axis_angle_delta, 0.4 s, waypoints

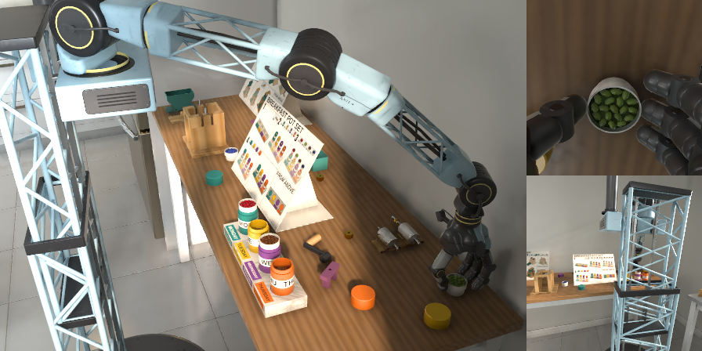R 851 -353 39, 1 0 -100, 99 10 1, 51, tips 0 -39 176, 30 36 178, 0 35 178, -30 35 178. Base. Camera 157 -1294 969, 18 85 -50, 97 -23 -3

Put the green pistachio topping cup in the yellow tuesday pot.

position: 0.0 0.0 -0.1; rotation: -0.51 -0.83 0.20 0.1; gripper: 3.2; thumb: 0.0 0.9 -0.2; index: 0.0 -0.5 -0.1; middle: 0.0 -0.6 -0.1; ring: 0.0 -0.5 -0.1
base: 0.0 0.0 0.0
